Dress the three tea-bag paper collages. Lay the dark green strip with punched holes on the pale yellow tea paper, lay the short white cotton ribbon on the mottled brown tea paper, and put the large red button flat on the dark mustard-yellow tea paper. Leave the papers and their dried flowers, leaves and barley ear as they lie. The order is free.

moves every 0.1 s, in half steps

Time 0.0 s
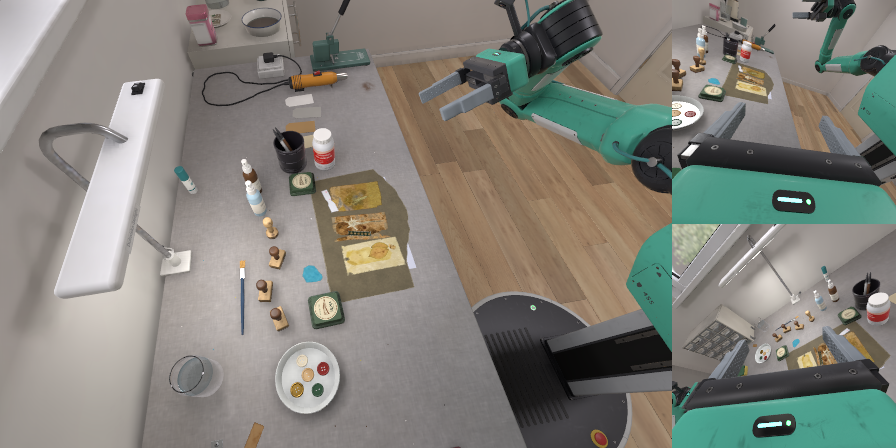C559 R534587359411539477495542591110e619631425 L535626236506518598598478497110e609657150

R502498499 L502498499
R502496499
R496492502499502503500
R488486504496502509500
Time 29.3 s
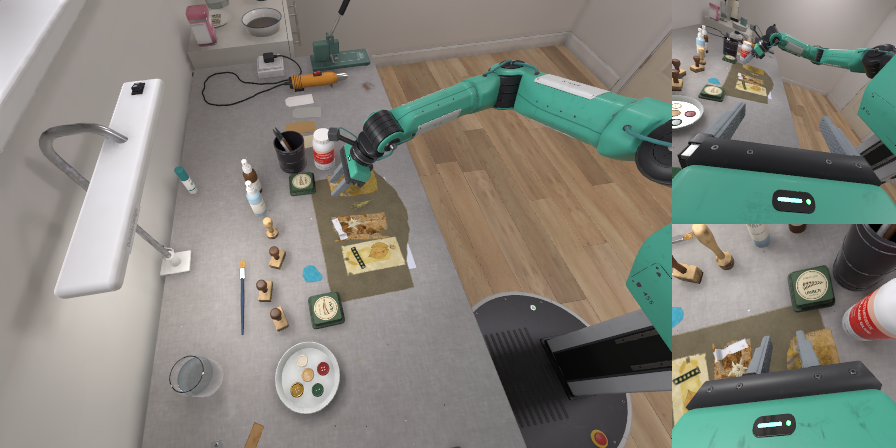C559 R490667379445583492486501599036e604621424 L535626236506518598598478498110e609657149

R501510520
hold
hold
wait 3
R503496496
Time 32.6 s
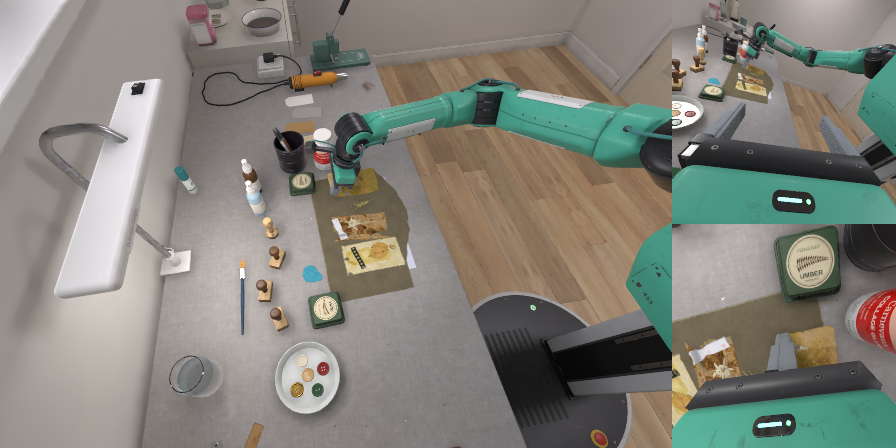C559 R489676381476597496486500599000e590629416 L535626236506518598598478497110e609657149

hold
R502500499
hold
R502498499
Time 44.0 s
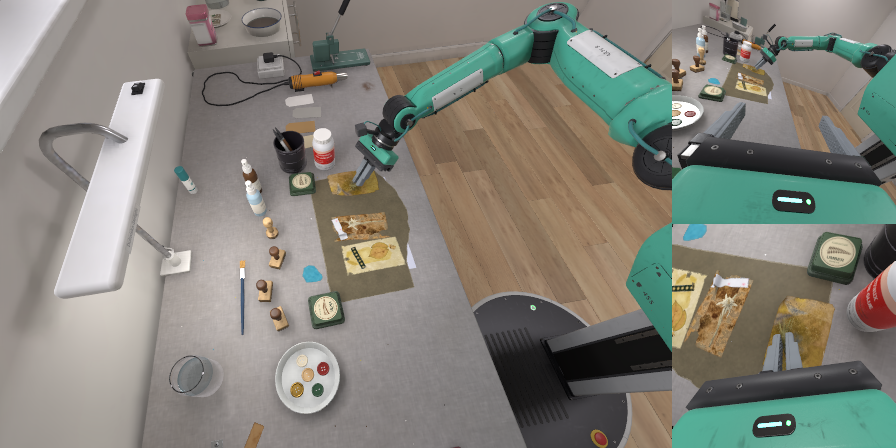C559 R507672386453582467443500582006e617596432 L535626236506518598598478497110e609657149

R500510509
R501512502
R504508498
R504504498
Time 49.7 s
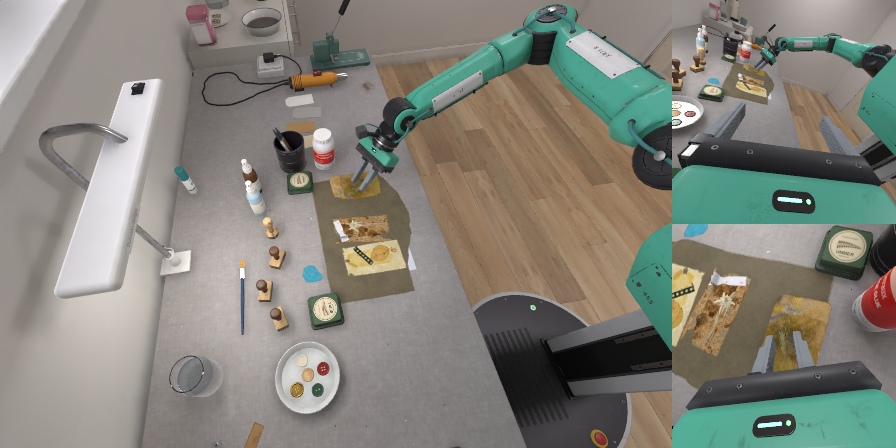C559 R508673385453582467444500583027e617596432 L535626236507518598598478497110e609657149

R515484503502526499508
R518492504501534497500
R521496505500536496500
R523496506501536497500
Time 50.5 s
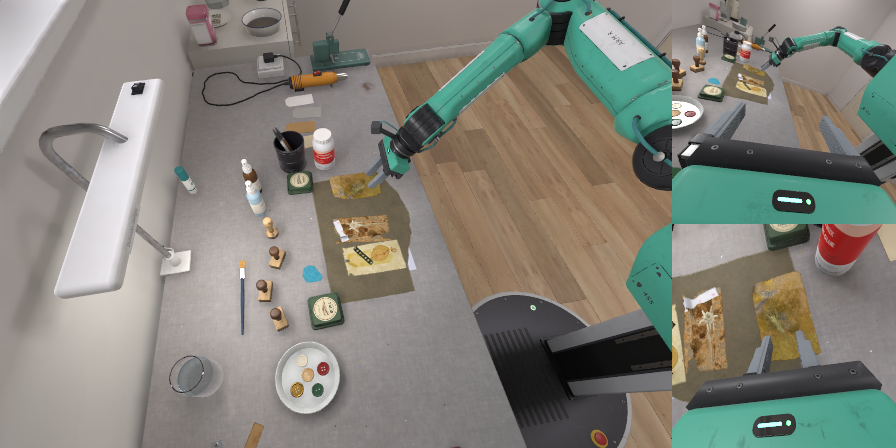C559 R517671388448585496494500600035e619585432 L535626236507518598598478497110e609657149

R524496508502536495500
R525496505501538497500
R522498504501534497500
R515498503501520497500
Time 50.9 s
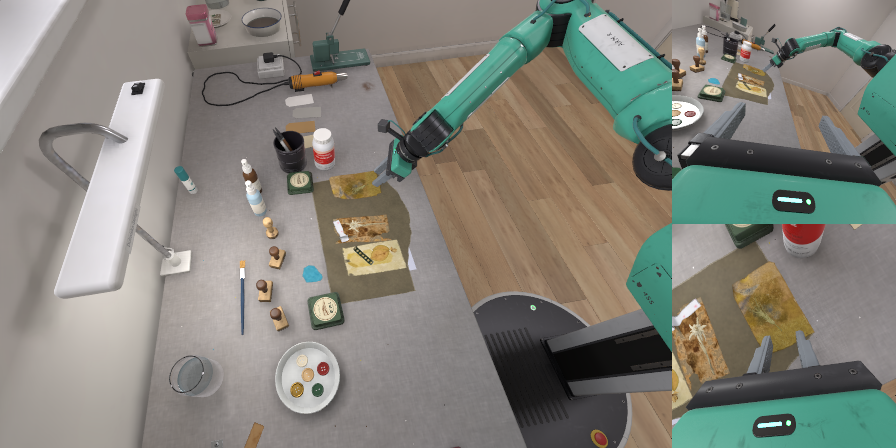C559 R521671389451586509518499598035e619586432 L535626236507518598598478497110e609657149

R507498501500506500500
hold
hold
R503504496500500500497
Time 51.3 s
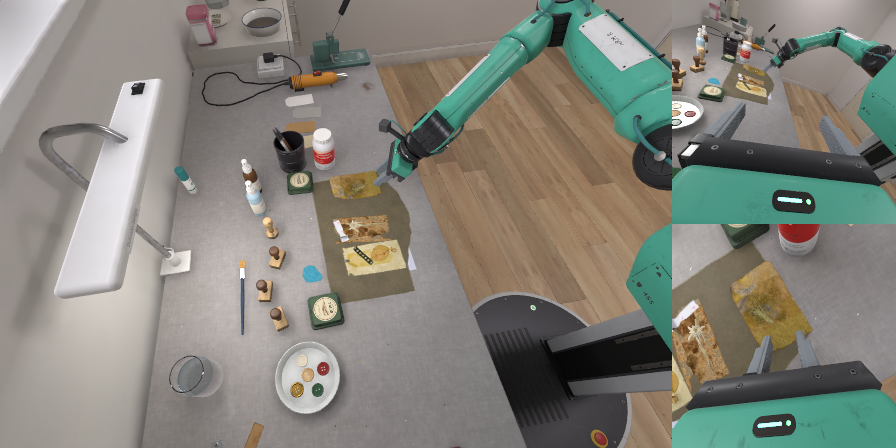C559 R521671390451587511520499598034e619586432 L535626236506518598598478497110e609657149

R504512495500502500500
R504514495498504501500
R504510495
R505508497500502500500
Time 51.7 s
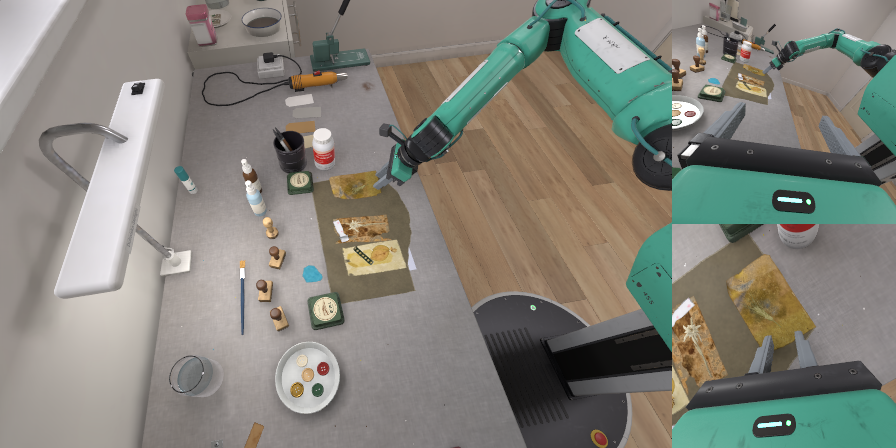C559 R522675389451587511522500597032e618588432 L535626236506518598598478497110e609657149

R504504498
hold
R502498499
R502498499
hold
R502498499
R502500499
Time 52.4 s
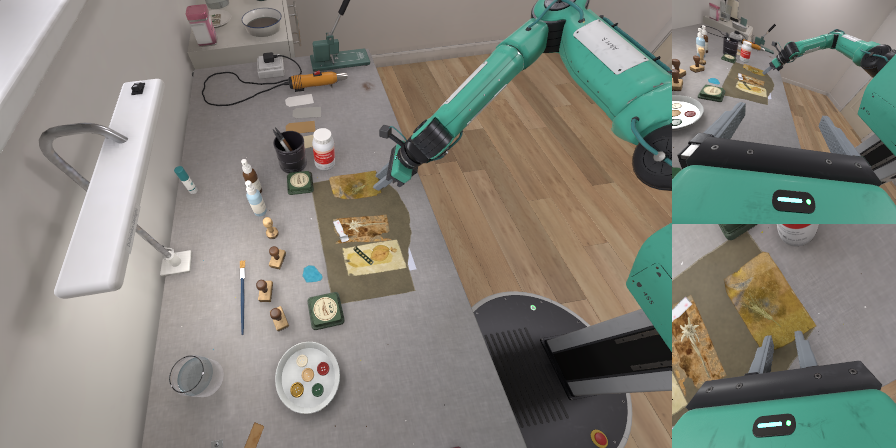C559 R522675389451587511523500597032e618589432 L535626236506518598598478497110e609657149

R502502499
R502504499
R502504499
hold
R502504499
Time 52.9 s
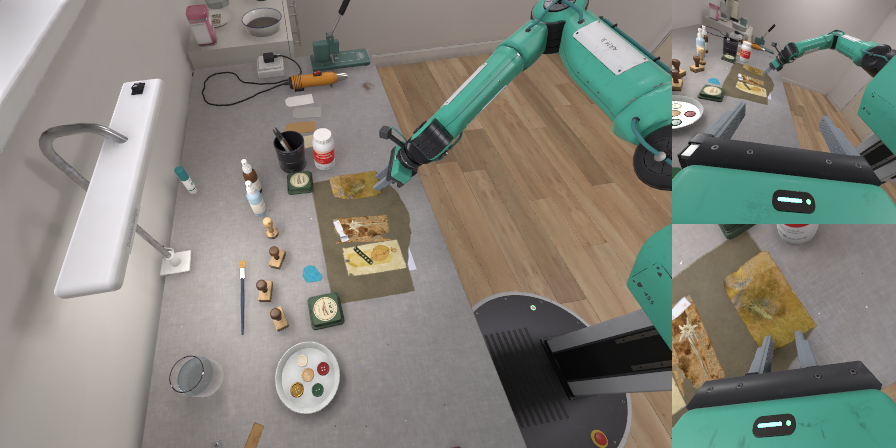C559 R522676389451586511523500597032e618590433 L535626236506518598598478497110e609657149

hold
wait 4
R502504499497500499500
hold
R502504499500500500500
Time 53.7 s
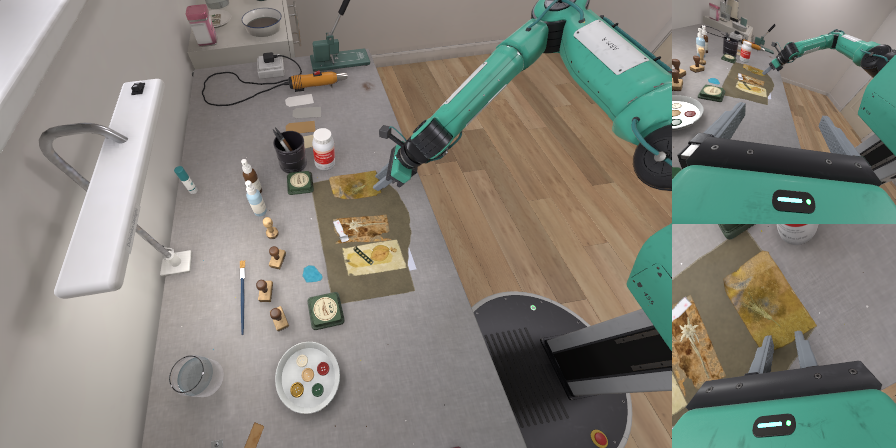C559 R522676389451587510523501597032e618589432 L535626236506518598598478497110e609657149

hold
hold
hold
R504504498500500500505
R503504496
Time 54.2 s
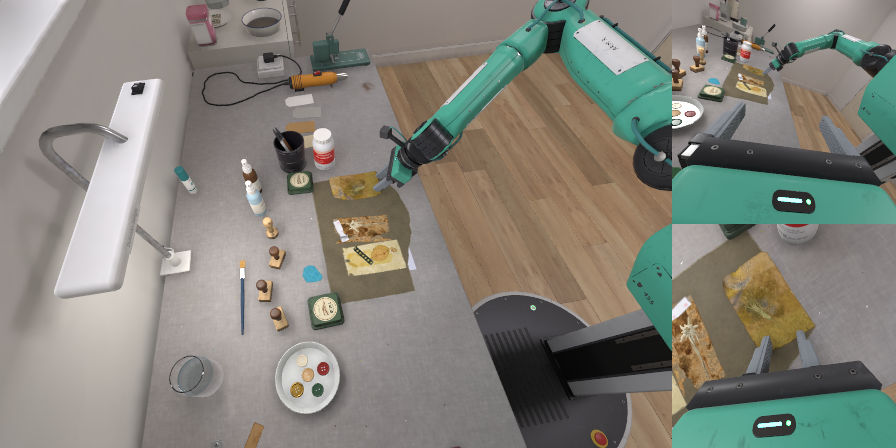C559 R522676389451586511523501597037e618589432 L535626236506518598598478497110e609657149

R502504495499498498504
R501504493
R501504493500498500504
hold
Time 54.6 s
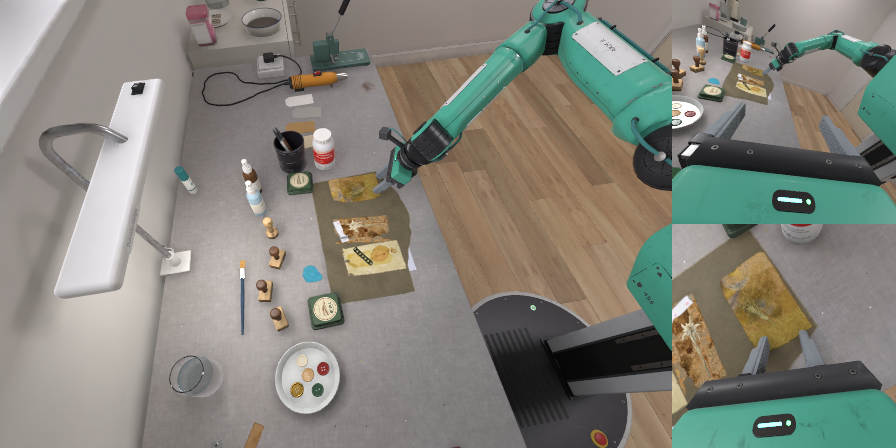C559 R522676388451586510521501598045e618590433 L535626236507518598598478497110e609657149

R503504496
R503504496
hold
hold
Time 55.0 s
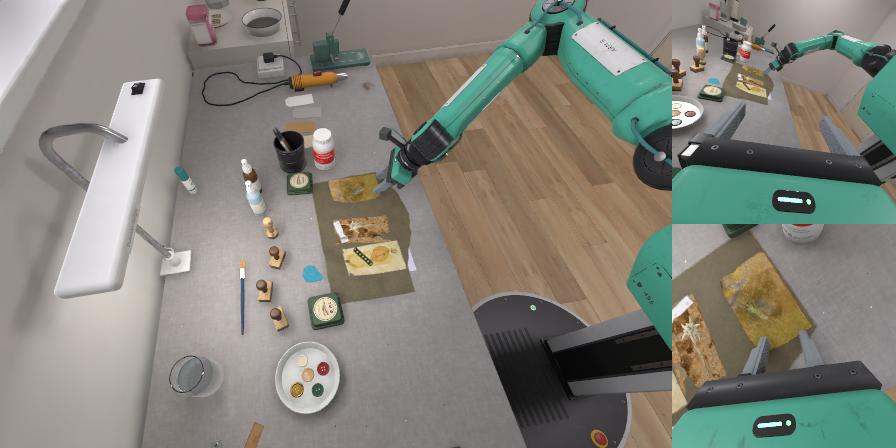C559 R522676387451586510521501598045e618591433 L535626236506518598598478497110e609657149

hold
R504504498497500499500
hold
hold
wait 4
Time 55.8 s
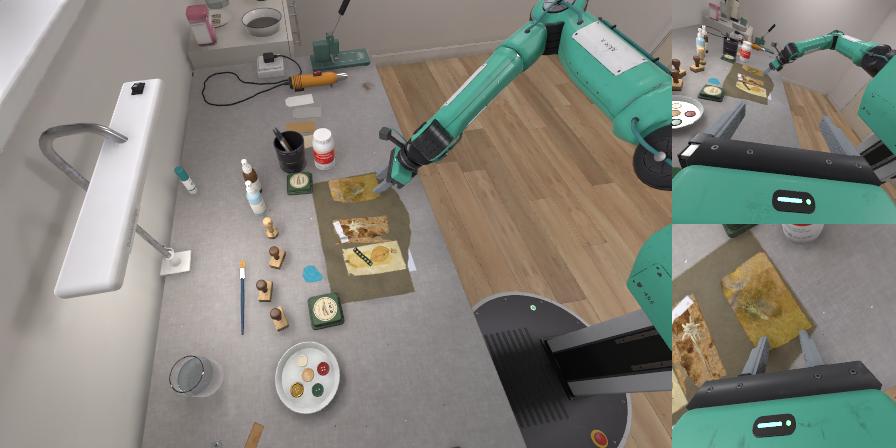C559 R522676387451586510521501598045e618590432 L535626236506518598598478497110e609657149

R504502498497500499503
R504504498
R502504499500500500504
hold
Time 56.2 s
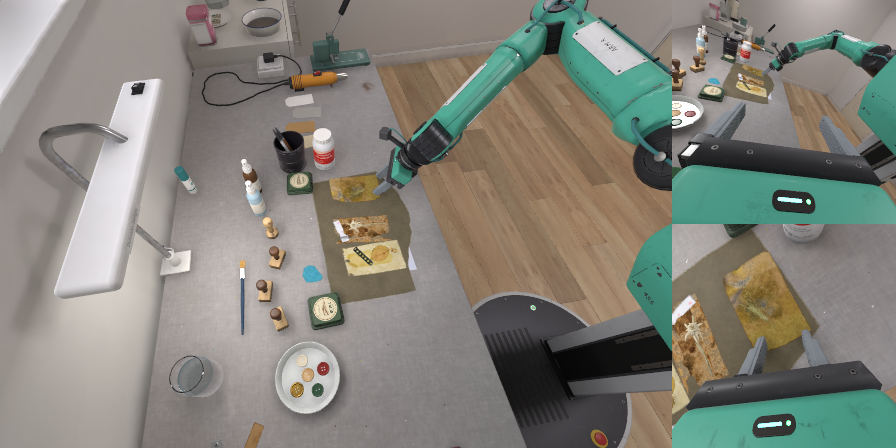C559 R522676387451586509521502598052e618590432 L535626236506518598598478497110e609657149

R503504501499500498504
hold
R503504501498500501503
hold
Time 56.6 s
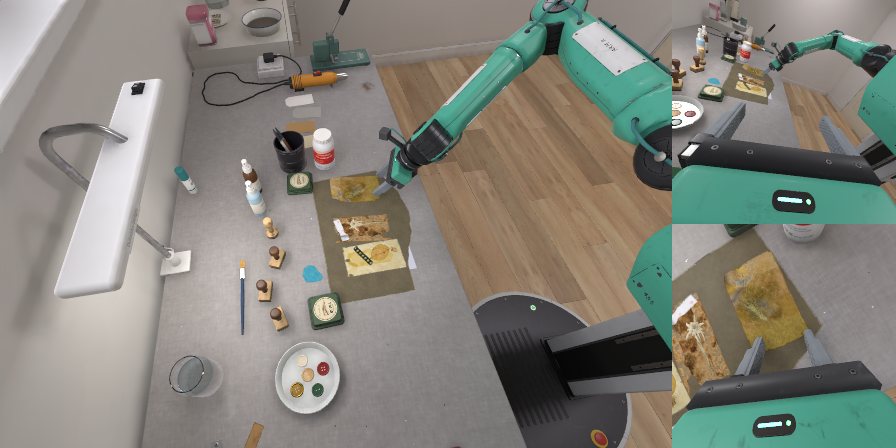C559 R522676387450586509521502598058e618590432 L535626236506518598598478497110e609657149

hold
hold
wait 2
R503504501499500498500
hold
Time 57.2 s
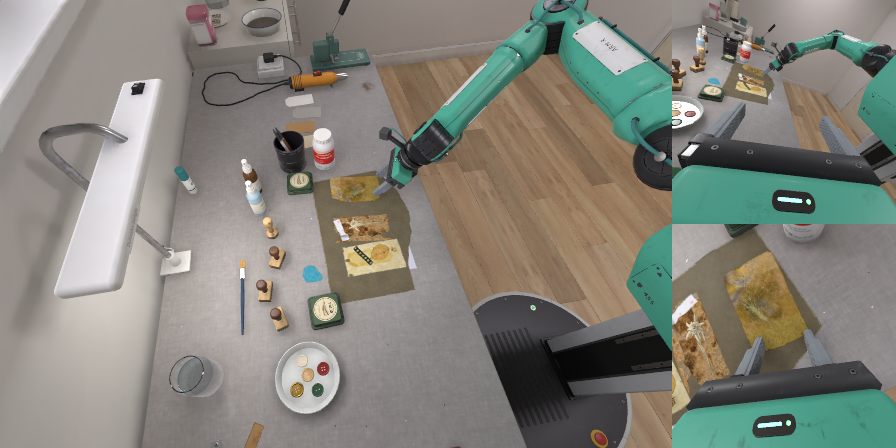C559 R522676387451586509521501598058e618590432 L535626236506518598598478497110e609657149

hold
R503504501500500500500
hold
R502504499
hold
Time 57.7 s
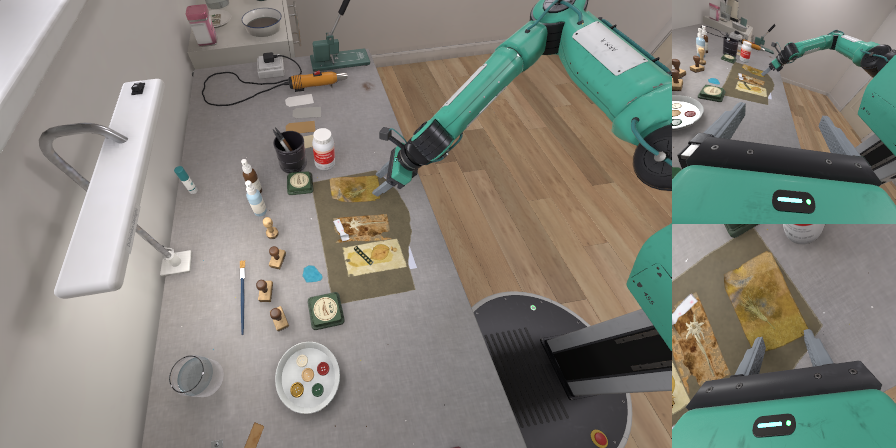C559 R522676387450586510521501598059e618590433 L535626236506518598598478497110e609657149

hold
R503504501499500498504
R502504499
R501504497498498501505
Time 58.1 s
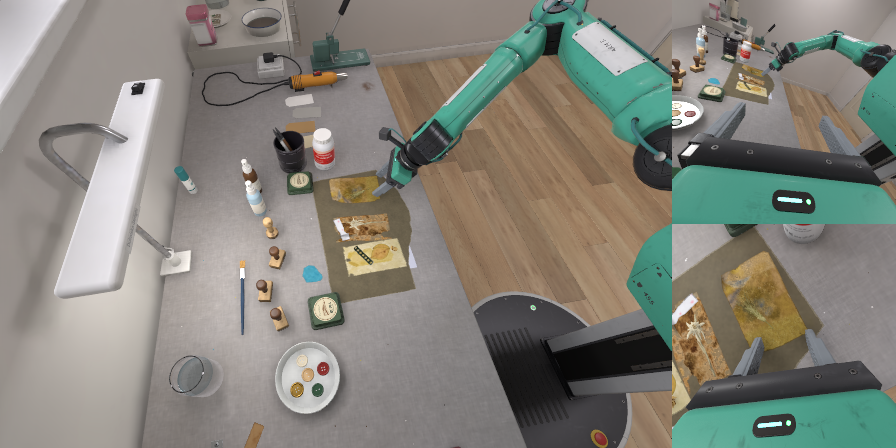C559 R522676387451587510521501598062e618591433 L535626236506518598598478497110e609657149

R502504495
R502504495500498500504
R502504495499498498500
R502504495497498499504
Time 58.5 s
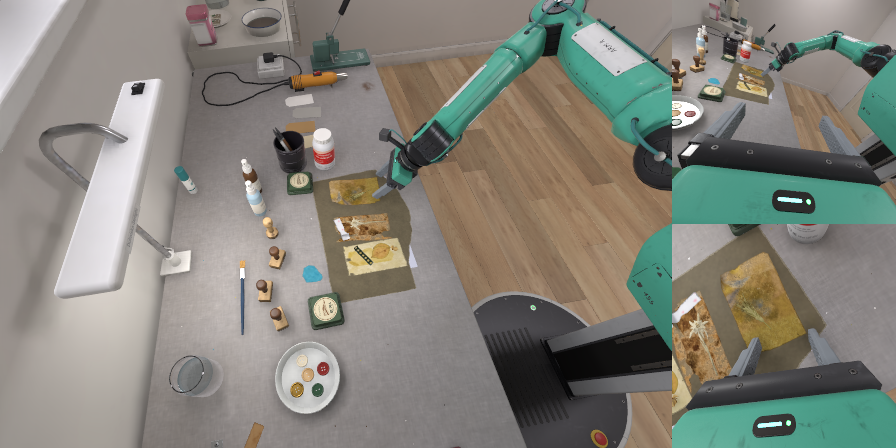C559 R522676386451586509519501598070e618591433 L535626236506518598598478497110e609657149

R503504494
R503504494500498500500
hold
R503504496497498499500
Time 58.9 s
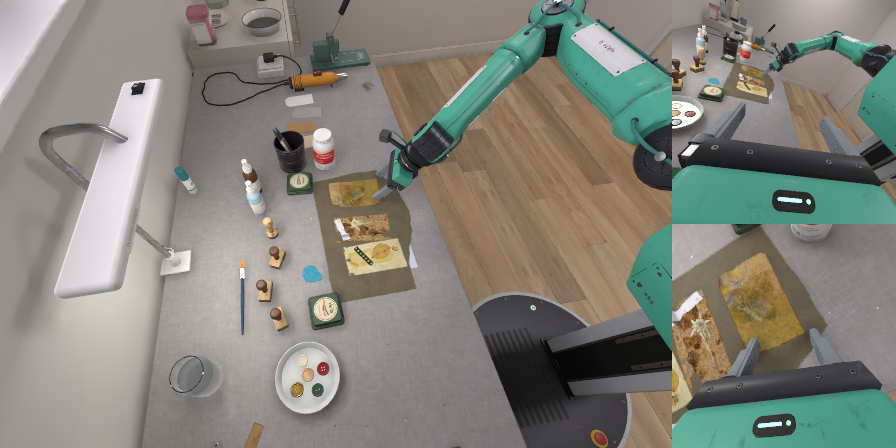C559 R522676385450586509518501598074e618591433 L535626236506518598598478497110e609657149

hold
hold
R502504499499500498503
hold
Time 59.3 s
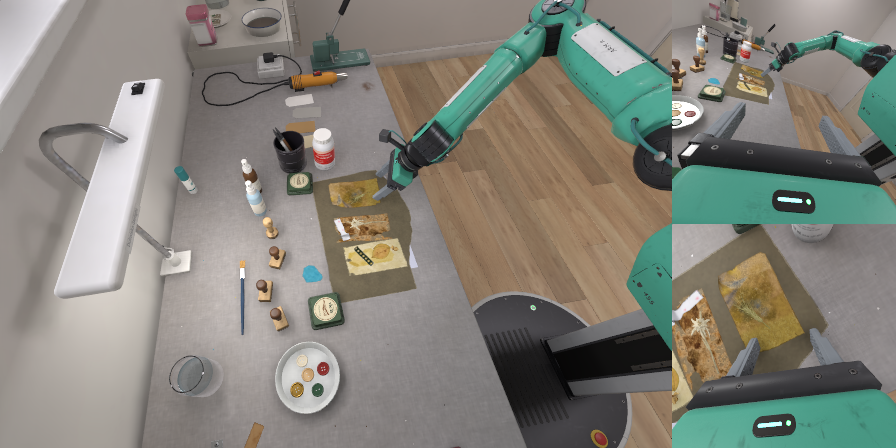C559 R522676385451587508517501598077e618591432 L535626236506518598598478497110e609657149

R501504497498500501504
hold
R501504497499502498504
hold
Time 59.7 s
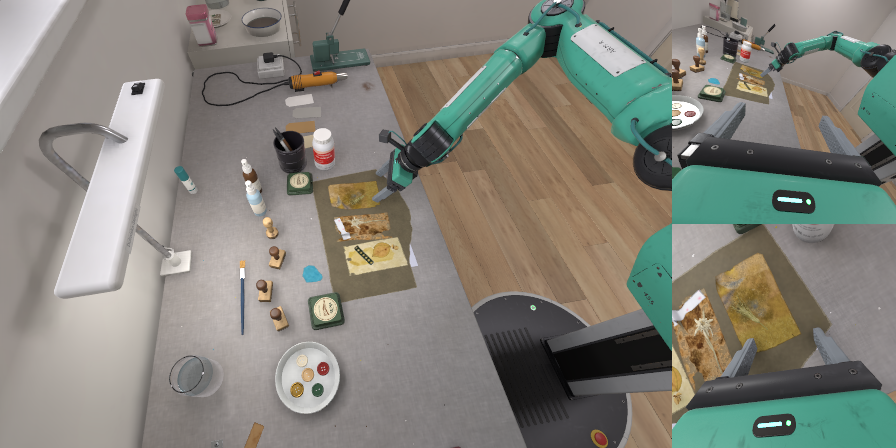C559 R521676385451587508518501598085e618592432 L535626236506518598598478497110e609657149

R499504498
R499504498498500501500
hold
hold
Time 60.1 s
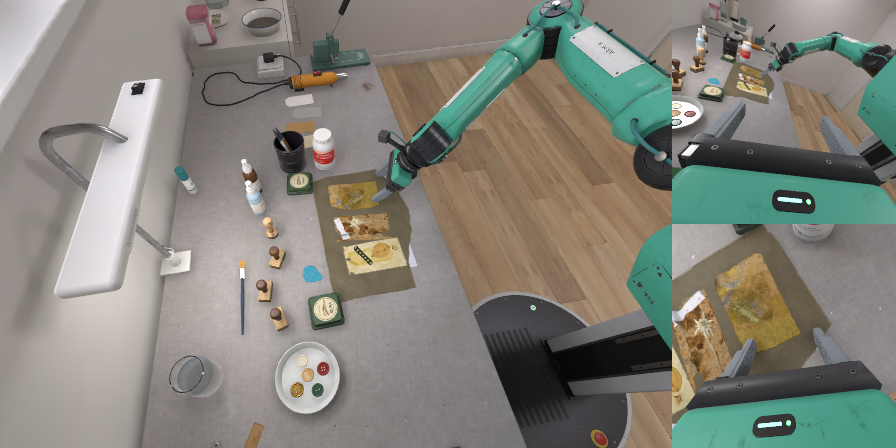C559 R521676385451587508518501598085e618593432 L535626236507518598598478497110e609657150

hold
hold
R500480496
R497460486498498501500
R489446463499492503500
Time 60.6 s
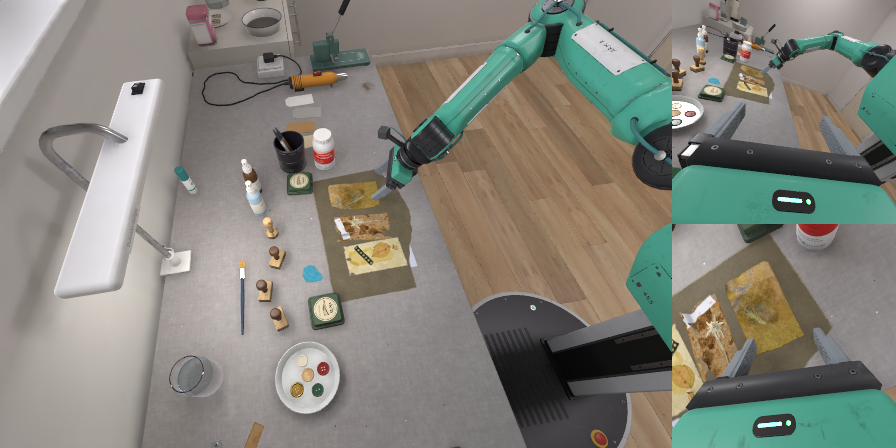C559 R520671383450586507517501599085e618591432 L535626236507518598598478497110e609657149

R485444438500488504500
R477458417498486505500
R471478407498486505460
R469492403500486504460
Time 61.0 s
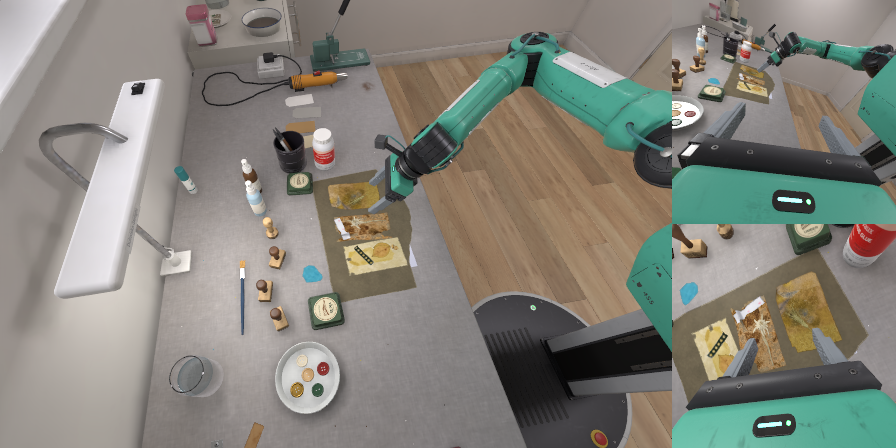C559 R514663364447585501506502600071e612609430 L535626236506518598598478497110e609657149

R468496401500486504460
R469498399500486504476
R470500400498486505500e433580441
R468498401498486505500e433564438
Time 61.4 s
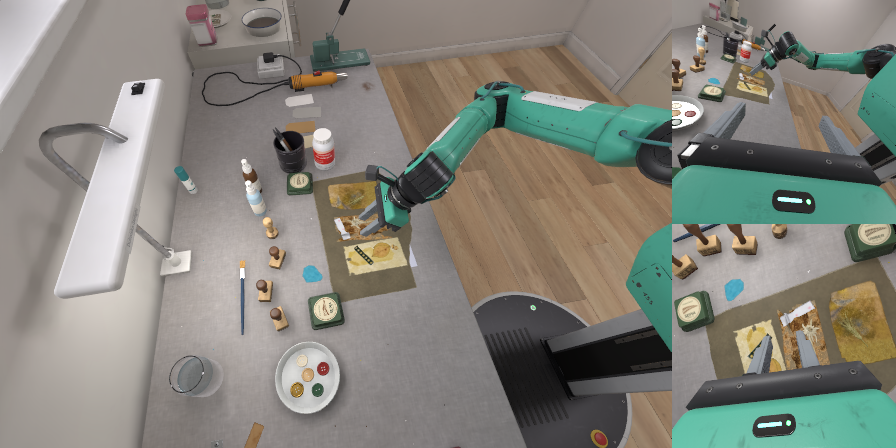C559 R507663342444583495495503600036e598632418 L535626236507518598598478497110e609657149

R468498401500486504500
R470498400499486507500
R470498400499484507500
R470498400498484505500
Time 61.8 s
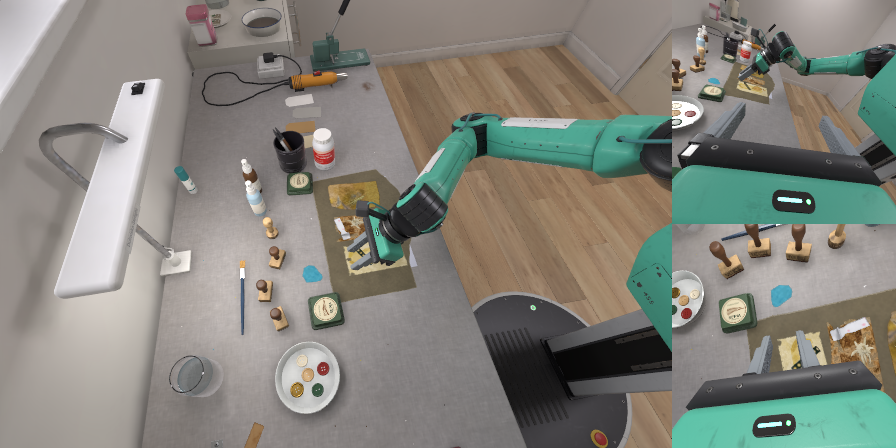C559 R501663322442580489484502599036e584643403 L535626236506518598598478497110e609657149

R468498401500486504500
R468498401500486504500
R470498400498484505500
R471498402498484505500
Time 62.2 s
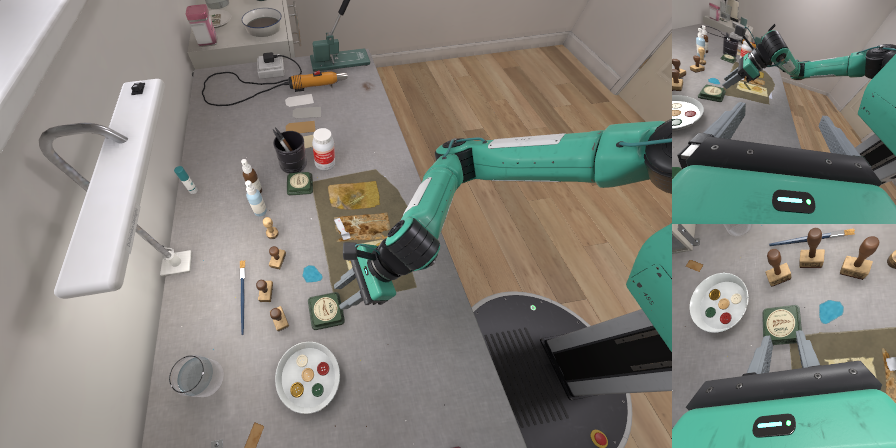C559 R493663297441578481471502596036e572649386 L535626236507518598598478497110e609657149

R469498403498486505500
R471500402498486505500
R472504404498486505500
R474514416498488505500
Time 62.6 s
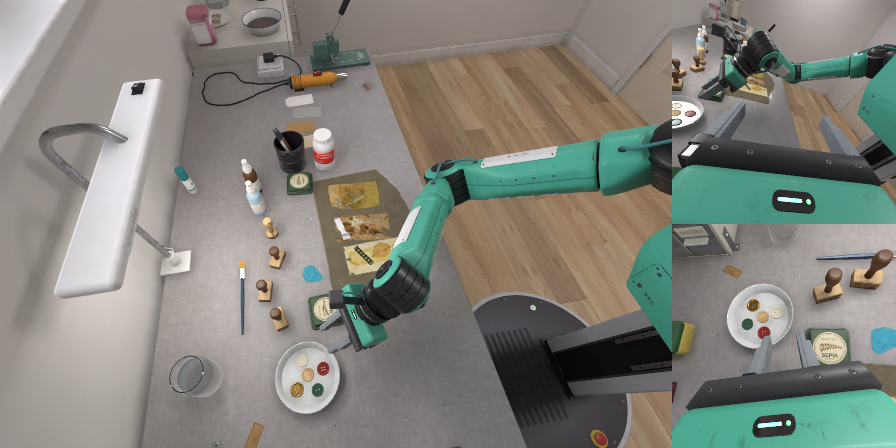C559 R487663278440576475463501593036e563651369 L535626236506518598598478497110e609657149

R480524432500488504500
R487528453499492503500
R492526472499494503500
R498514488
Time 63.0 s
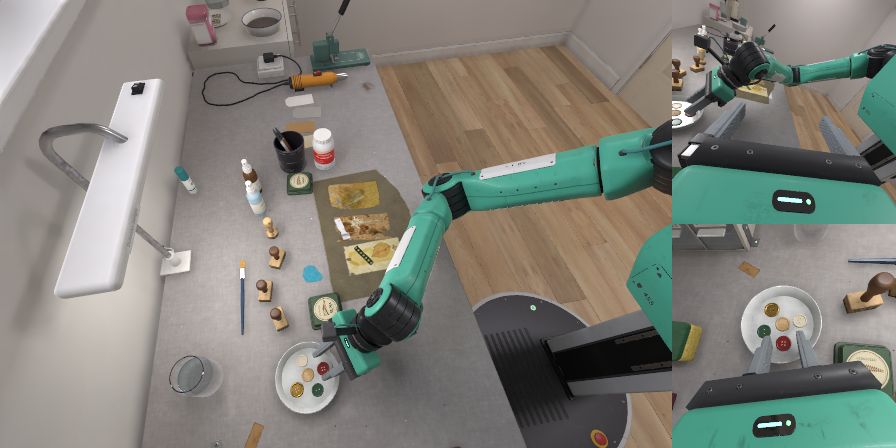C559 R483669266440575471456500590036e561653361 L535626236506518598598478497110e609657149

R501502497
hold
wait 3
R502498504
R501500506
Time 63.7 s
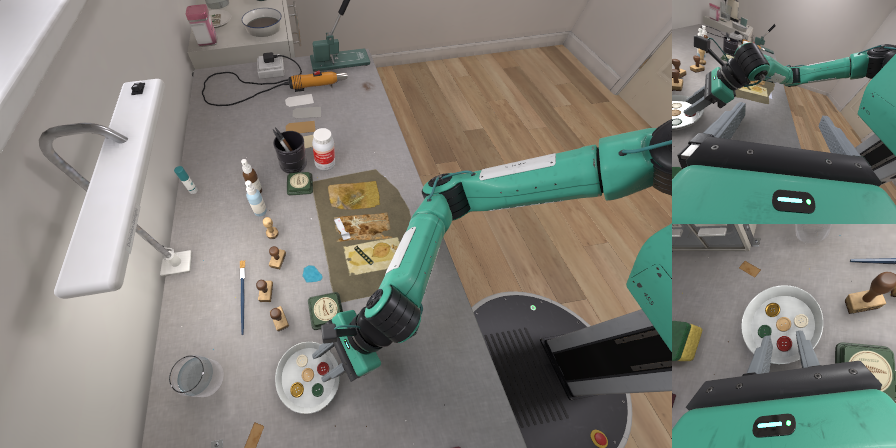C559 R483669266440575470456500590036e561653361 L535626236506518598598478497110e609657149

hold
hold
hold
R502498499
R500502496
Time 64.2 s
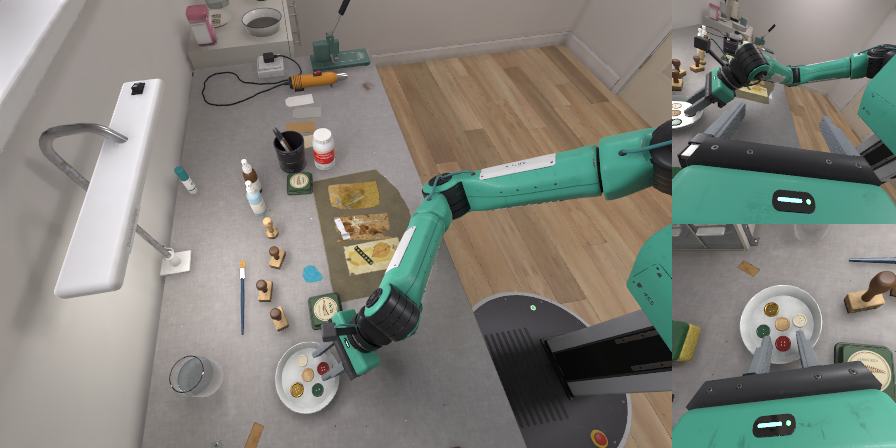C559 R483670266440575470456500590036e561653361 L535626236506518598598478497110e609657149

R499506494
R498506496
R498506496
R500506496
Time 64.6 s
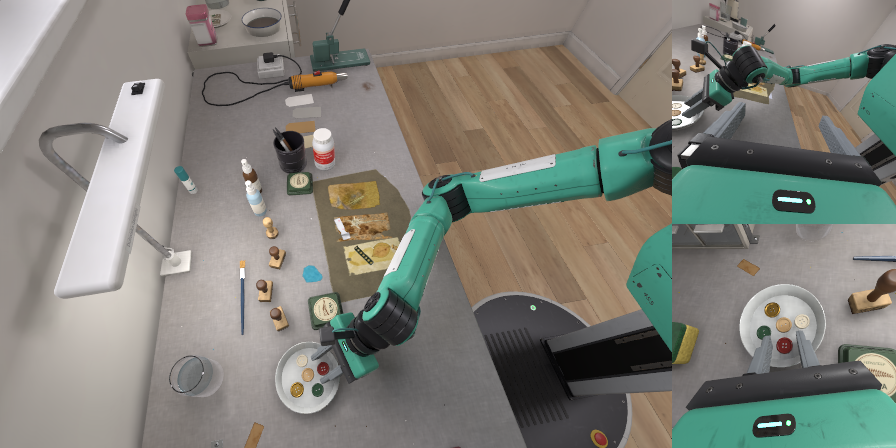C559 R482672265440575471456500590036e561654360 L535626236506518598598478497110e609657149

R500508496
R501508497
R502506499
R502502499
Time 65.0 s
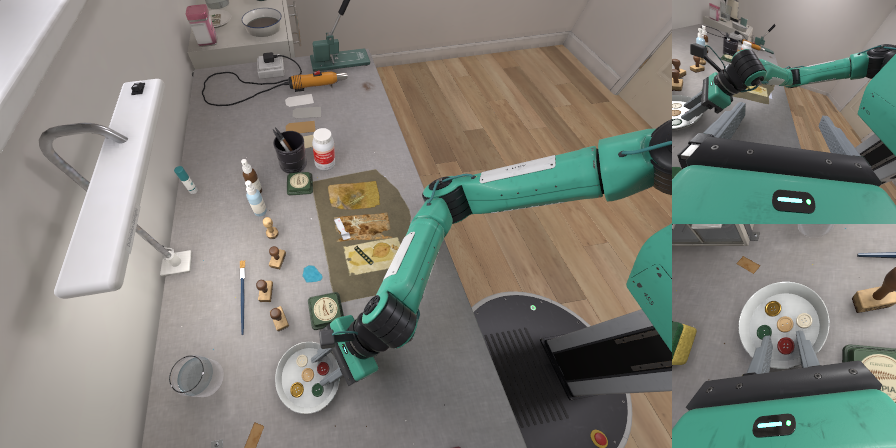C559 R482673264440574470456500590036e561654359 L535626236506518598598478497110e609657149

R503498501
R501498502
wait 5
R502498499500500500485
hold
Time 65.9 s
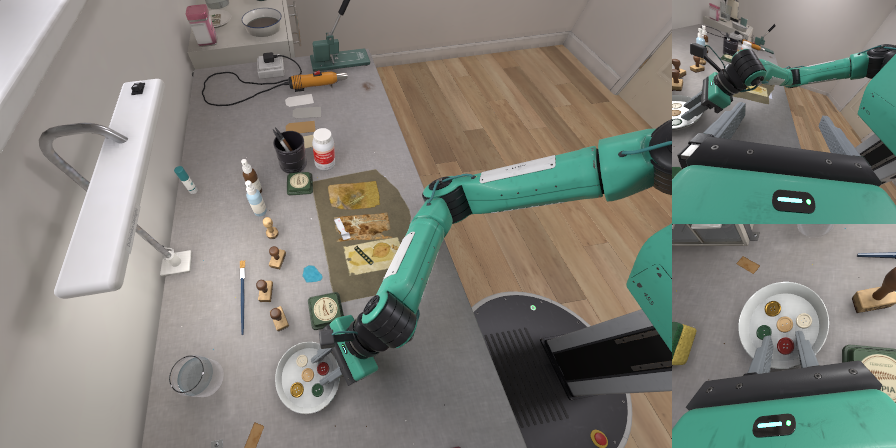C559 R482673264440575470456500590026e561654359 L535626236506518598598478497110e609657149

hold
hold
R501496502
R501488502
R501478502
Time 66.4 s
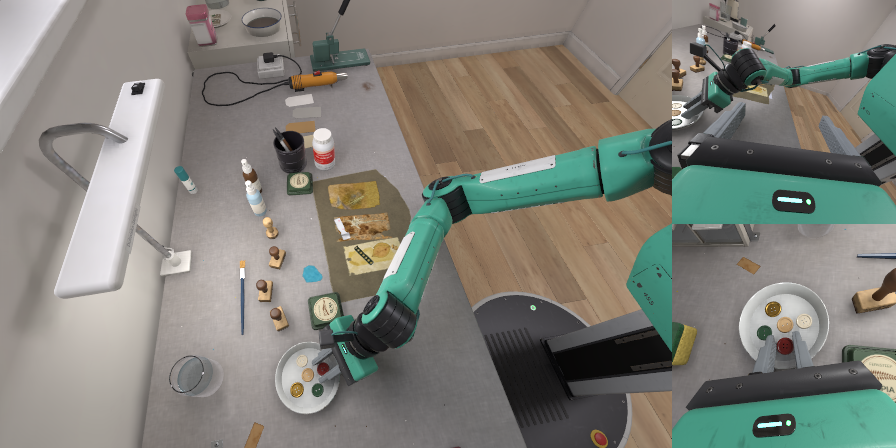C559 R482672264440575470456500590025e561654359 L535626236506518598598478497110e609657149

R503460501
R502448499
R502464499
R503486501
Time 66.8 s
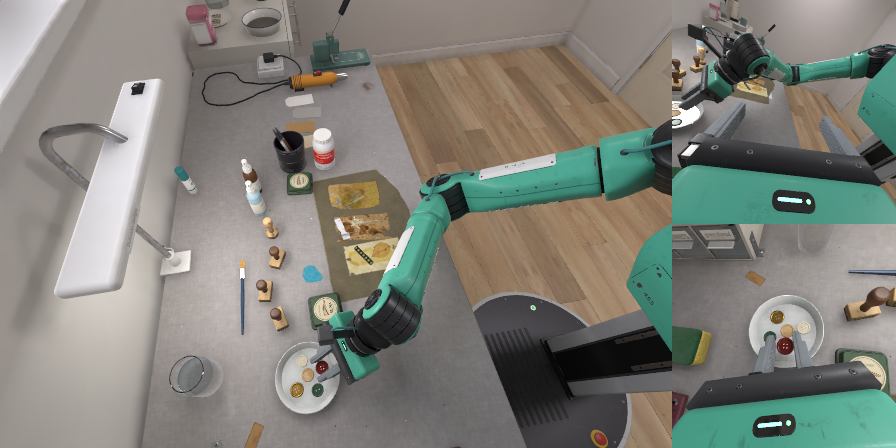C559 R482664264440575471456500590025e559651358 L535626236506518598598478497110e609657149

R501496502
hold
R502498504
R503496523500502500500
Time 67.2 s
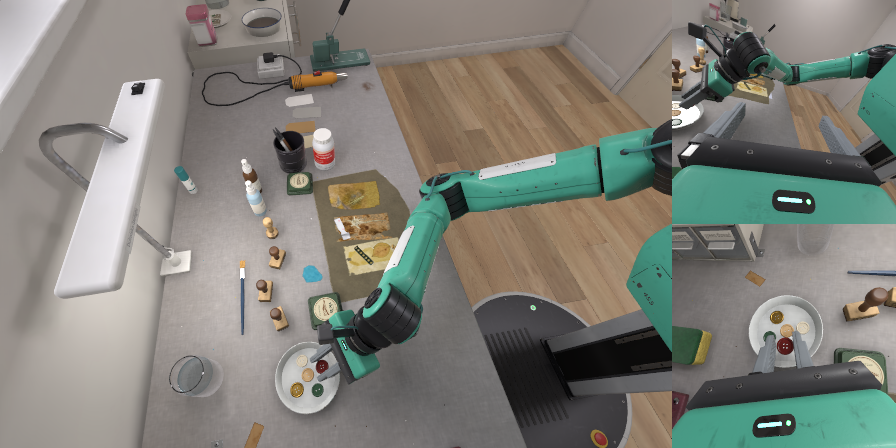C559 R482664265440575471456500590025e559651359 L535626236506518598598478497110e609657149

R505492549500506500500
R508490575498508501500
R509492595500510500500
R510496605499514498500
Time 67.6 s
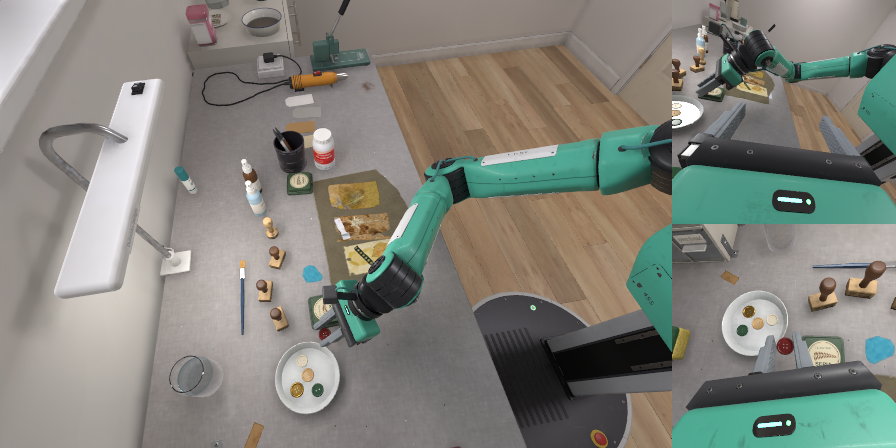C559 R483663282438575475463501593025e563650371 L535626236506518598598478497110e609657149

R511498607499516498500
R511500607502516499500
R511500607502514499500
R509498608502514499500
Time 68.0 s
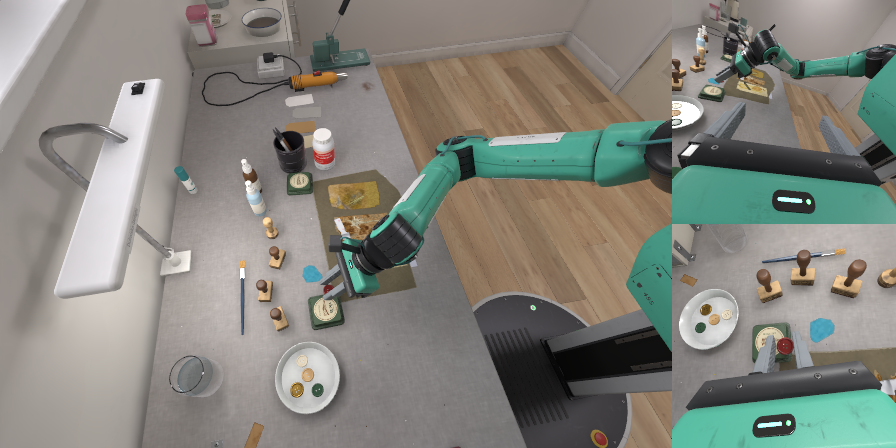C559 R485663306437575482474501596025e572648387 L535626236506518598598478497110e609657149

R511498607500516500500
R511500607500516500500
R511500607502516499500
R511498607502516499500
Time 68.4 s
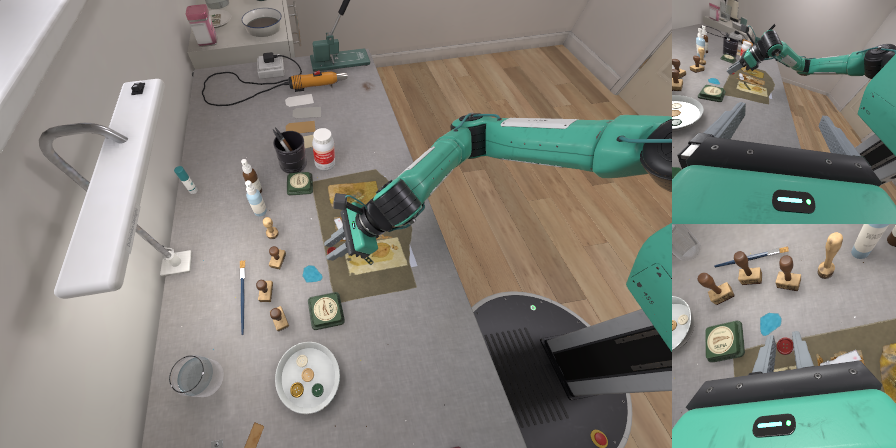C559 R487664331435576490486501599025e583643402 L535626236506518598598478497110e609657149

R511498607500514500500
R511500607500514500500
R511498607502516499500
R510498605502516499500
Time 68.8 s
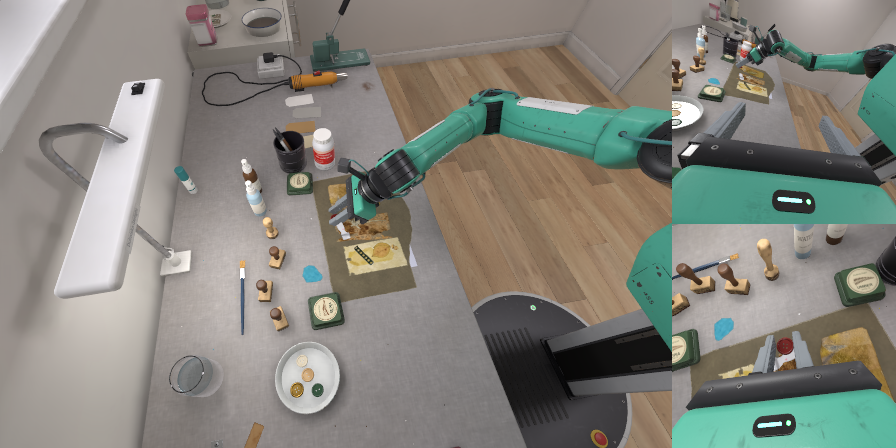C559 R489664352435576497496501600025e594635415 L535626236506518598598478497110e609657149

R510500605502514499500e544448545
R512506600500514500500
R511514589500512500500
R508528566500508500500
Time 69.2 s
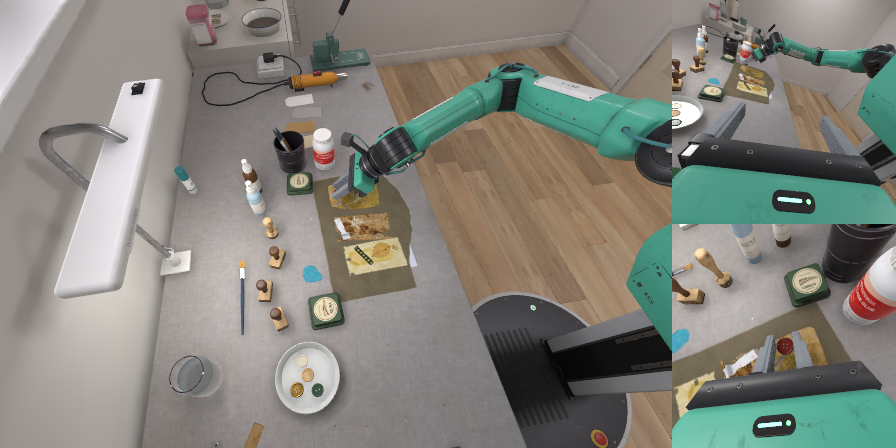C559 R491666374436576503506501600025e604624424 L535626236506518598598478497110e609657149

R505536547
R505532527
R504522512
R502514504
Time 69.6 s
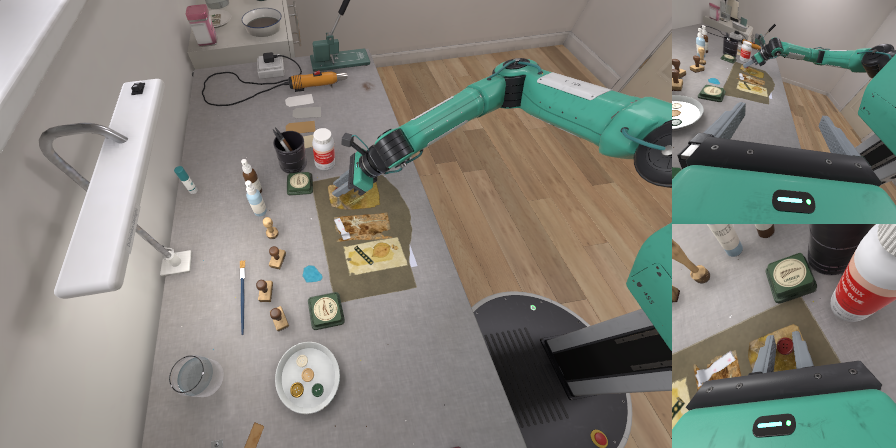C559 R491674381436576504508501600025e607622425 L535626236506518598598478497110e609657149

R503510501
hold
hold
hold
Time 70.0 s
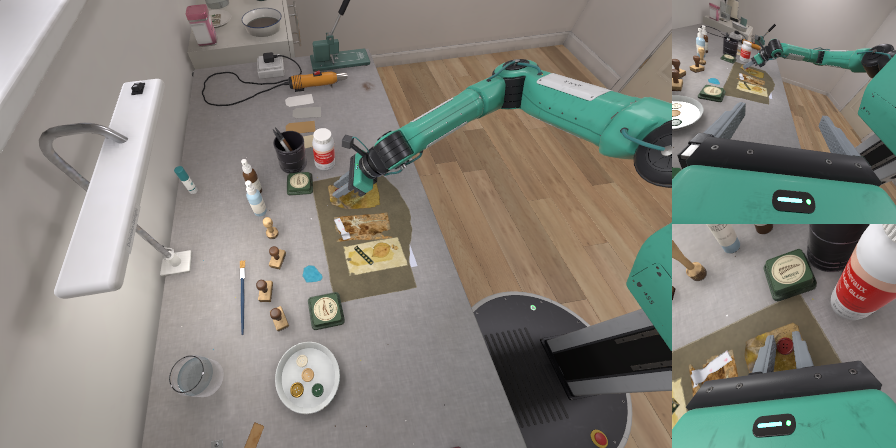C559 R491675382436576504508501600025e608623425 L535626236507518598598478497110e609657149

hold
hold
R502496495
hold
hold
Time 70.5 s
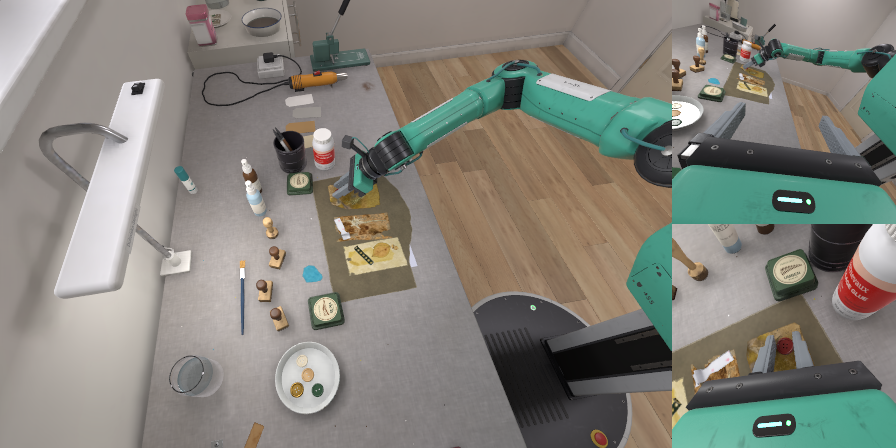C559 R491675381436576504508501600025e607623425 L535626236506518598598478497110e609657149

hold
R502498499502500499512
hold
hold
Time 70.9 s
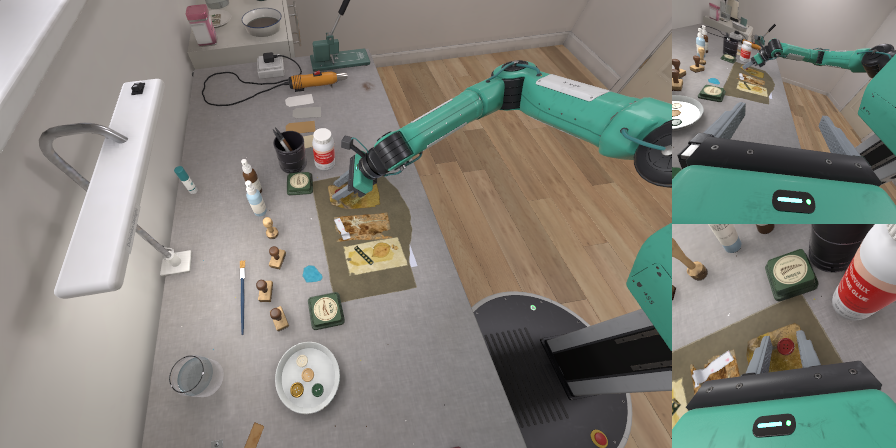C559 R491675381436577505508500600037e607623425 L535626236506518598598478497110e609657149

hold
R504488498
R505470497
R514452497
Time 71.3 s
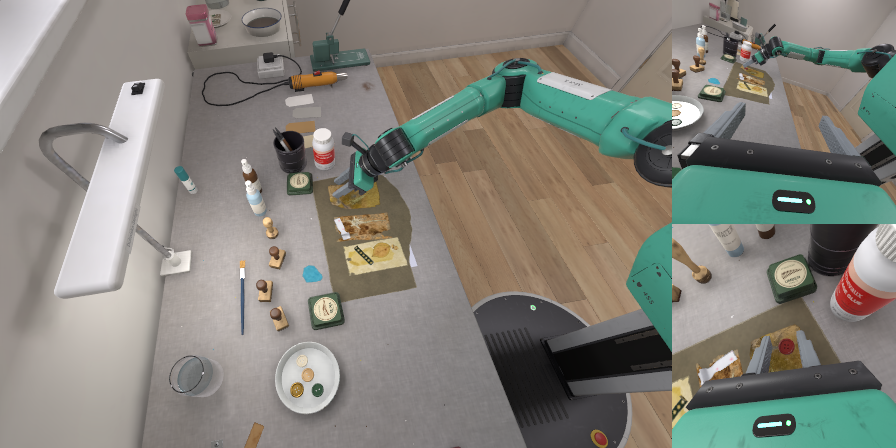C559 R492671381436577505508500600037e607622425 L535626236506518598598478497110e609657149

R534438496
R552432495500500500540
R562430493501500502540
R563434492501498502540
